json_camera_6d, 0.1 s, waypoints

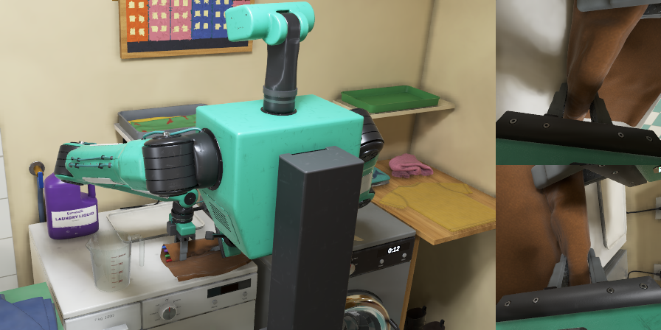R -113 253 1916, -53 26 80, -23 -96 16, 27. L -213 279 1874, -9 92 37, 46 37 -81, 33. Base. Camera 991, 5 -93 -38
{"right": {"position": [-0.113, 0.253, 1.916], "rotation": [-0.813, 0.103, -0.573, -0.232, -0.960, 0.157], "gripper": 0.027}, "left": {"position": [-0.213, 0.279, 1.874], "rotation": [0.882, -0.103, 0.460, 0.463, 0.367, -0.807], "gripper": 0.033}, "base": [0.000, 0.000, 0.000]}

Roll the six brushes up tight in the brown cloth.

{"right": {"position": [-0.113, 0.252, 1.916], "rotation": [-0.816, 0.102, -0.569, -0.232, -0.959, 0.161], "gripper": 0.026}, "left": {"position": [-0.213, 0.280, 1.875], "rotation": [0.880, -0.108, 0.463, 0.469, 0.357, -0.808], "gripper": 0.032}, "base": [0.000, 0.000, 0.000]}
